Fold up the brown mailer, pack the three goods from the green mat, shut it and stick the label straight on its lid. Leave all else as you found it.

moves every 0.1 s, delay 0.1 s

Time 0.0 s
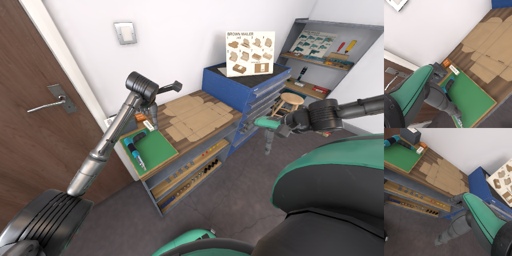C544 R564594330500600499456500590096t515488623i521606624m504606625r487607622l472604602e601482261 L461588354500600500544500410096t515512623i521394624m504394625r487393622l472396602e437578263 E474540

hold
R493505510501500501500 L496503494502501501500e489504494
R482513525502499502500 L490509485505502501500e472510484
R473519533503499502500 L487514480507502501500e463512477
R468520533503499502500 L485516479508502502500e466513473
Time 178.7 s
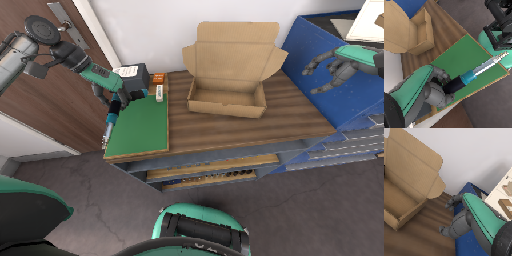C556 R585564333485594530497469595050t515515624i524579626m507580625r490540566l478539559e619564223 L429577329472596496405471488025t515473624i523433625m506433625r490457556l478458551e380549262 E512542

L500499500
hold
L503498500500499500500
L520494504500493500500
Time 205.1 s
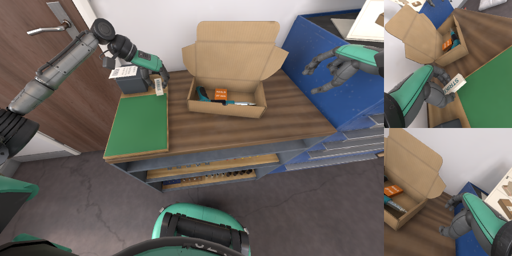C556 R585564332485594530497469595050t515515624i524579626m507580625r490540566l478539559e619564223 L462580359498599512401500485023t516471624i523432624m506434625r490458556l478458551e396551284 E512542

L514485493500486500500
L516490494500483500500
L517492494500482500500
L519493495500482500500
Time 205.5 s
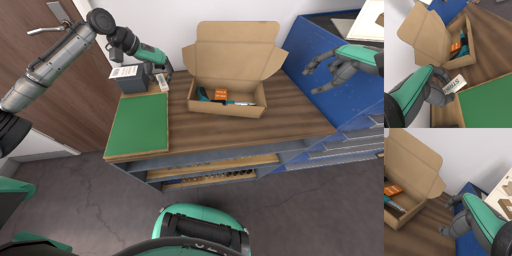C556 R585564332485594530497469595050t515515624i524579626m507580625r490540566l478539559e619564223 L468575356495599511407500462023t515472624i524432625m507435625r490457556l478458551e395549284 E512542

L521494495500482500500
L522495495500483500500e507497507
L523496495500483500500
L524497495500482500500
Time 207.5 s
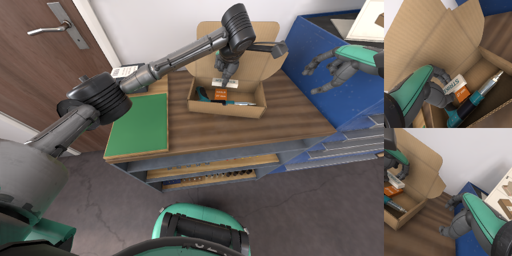C556 R585564332485594530497469595050t515515624i524579626m507580625r490540566l478539559e619564223 L527577354488599503473500404023t515472624i524432625m507435625r490457556l478458551e446550305 E512542

hold
L500512502
L500524504500499500500
L499527504
L500523503
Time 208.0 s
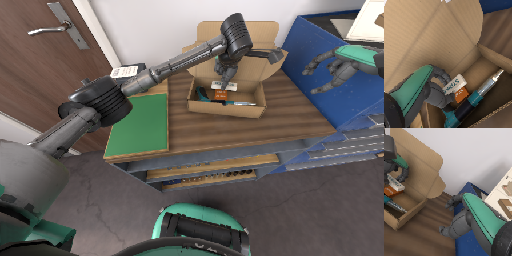C556 R585564332485594530497469595050t515515624i524579626m507580625r490540566l478539559e619564223 L527583355488599503473500404023t515472624i524433625m507435625r490457556l478458551e446554304 E512542

L500518502
L500514501
L500507500
hold
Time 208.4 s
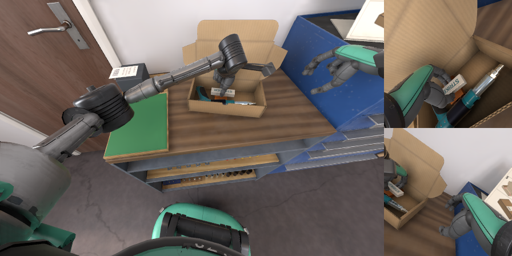C556 R585564332485594530497469595050t515515624i524579626m507580625r490540566l478539559e619564223 L527591356488599503474500404023t515472624i524433625m507435625r490457556l478458551e446557303 E512542

L499500500
hold
Lt500490498i500501500m499509497
Lt500497499m500503499
Lt500501500i500499500m500499500
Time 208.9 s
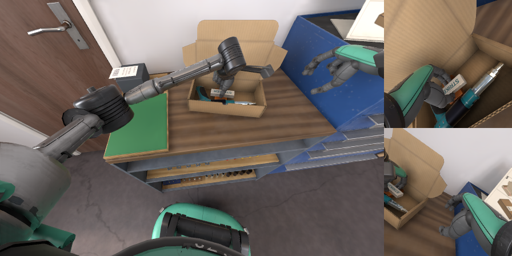C556 R585564332485594530497469595050t515515624i524579626m507580625r490540566l478539559e619564223 L527591356488599503473500404024t516473624i524432625m506435626r490457556l478458551e445557303 E512542

Lt500501500
Lt500501500i500497500m500498500
Lt500502500i500497500m500497500
Lt500502500i500496500m500496500
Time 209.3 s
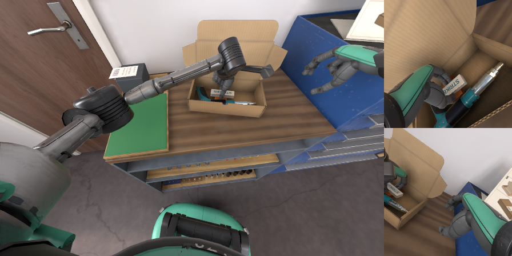C556 R585564332485594530497469595050t515515624i524579626m507580625r490540566l478539559e619564223 L527591356488599503474500404028t516475624i524430625m506433626r490457556l478458551e445557303 E512542

Li500496500m500496500
Lm500496500
Lm500496500
hold
hold
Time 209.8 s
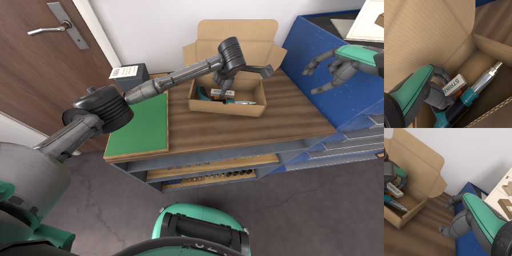C556 R585564332485594530497469595050t515515624i524579626m507580625r490540566l478539559e619564223 L527591356488599503474500404033t516476624i524427625m506430625r490457556l478458551e445557303 E512542

hold
R492494503504501499500t500499500i500501500m500501500 L500484499t500503500i500498501m500494500r500501502l500501503e500491503
R484489506507503498500 L500470497m500493500r500502506e500486505
R480486507509504498500t500499500 L498468494500503499500i500499500r500501505l501502506e496488504
R480487508509504498500 L496476491500507499500i500502500m500498500r500501503l500501503e490493502
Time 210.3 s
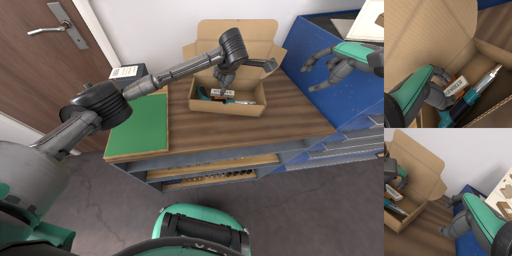C556 R581561334488592536499463593051t515514624i524580626m507580625r490540566l478539559e617566225 L526583355488599503473500404040t516479624i524425626m506424625r490459560l478459553e445553304 E512542

R480487509509503498500 L493484492500512498500m500502500r500500502l500500503
R479488508509503498500 L489493493500516497500m500503500r500500502l500500502
R478488508509504498500 L485497494501517496500m500503500r500500502
R479489509509504497500 L481497495501517496500t499501500r500500502
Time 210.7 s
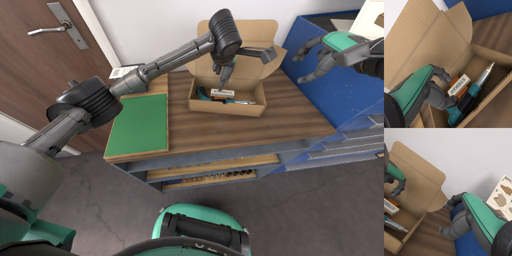C556 R574556338492587548502452588051t515514624i524580626m507580625r490540566l478539559e614569229 L524577352492600505458501409039t516479624i524427626m506425625r490459563l478460557e438553304 E512542

R479489510510503497500 L478498496500517497500r500500502l501500501
R479489510509503498500 L476498497500518497500
R478489509509504498500 L476498498501518496500r500501501
R477489510509504498500 L475498498501517496500r500501501l500501501
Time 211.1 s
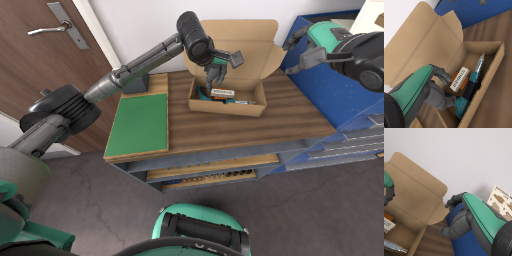C556 R564551343498579561505439579051t515514624i524580626m507580625r490540566l478539559e607575239 L514576350499600509433506426039t515480624i524427626m506426625r490459565l479460559e419555299 E512542

R477490510507503498500 L475499498501517497500
R478490511506502498500 L477499499500518497500
R478489511506502499500 L479499500500517497500
R477490512506502499500e483502520 L481500500501517497500
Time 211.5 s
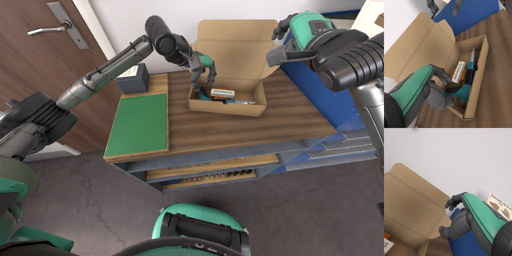C556 R554546348503572569507431572052t515514624i524580626m507580625r490540566l478539559e598578247 L504576349507599509417511446039t515480624i524427626m506426625r490460566l478461559e408555293 E512542

R477490512506502499500 L484500500501518497500e485497491
R477491512505502498500 L486501500501518496500
R476492512505502498500 L488502500501517496500
R476493513506502499500 L489506500500517497500
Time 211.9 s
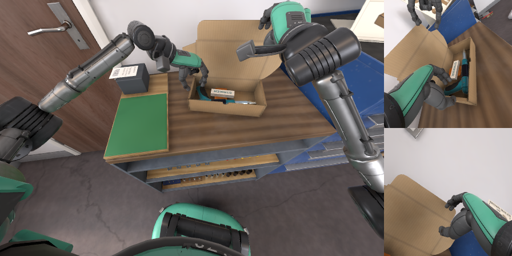C556 R544542353507567574508425566052t515514624i524580626m507580625r490540566l478539559e590578256 L498576349514599509406516469039t515480624i524427626m506426625r490460566l478461559e404555290 E512542

R477494513506502499500 L491507501501517497500
R478496514505502499500 L493509500501517497500
R478496515504502499500 L496513500501514498500
R478496515504501499500e483495514 L498516500501509498500
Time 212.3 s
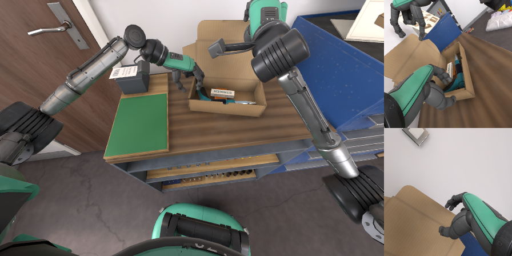C556 R535539360510561579509420560052t515514624i524580626m507580625r490540566l478539559e581579262 L494580349520598506402521493039t515480624i524427626m506426625r490460566l478461559e405557289 E512542

R479498515504501499500e484495513 L499519499500504499500
R481498515504501499500 L500519499
R488499509 L500512500
R496499503 L500504500
